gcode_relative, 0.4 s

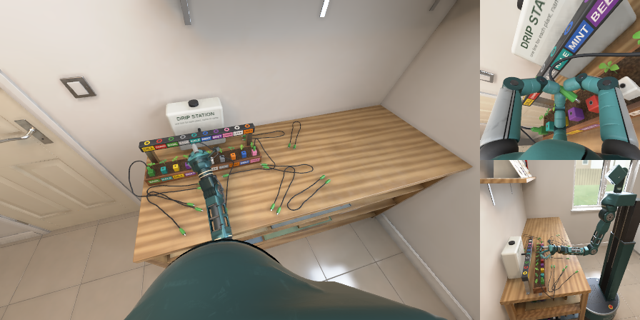R 663 62 151, 96 20 -21, -19 -9 -98, 8, tips 0 -9 134, 13 8 138, -11 6 137. Base. Camera 105 -19 708, 62 -15 -77, -24 -97 0

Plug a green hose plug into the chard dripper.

G91 G1 X5.1 Y1.0 Z-3.0 A0.0 B-0.1 C0.5 S0.5
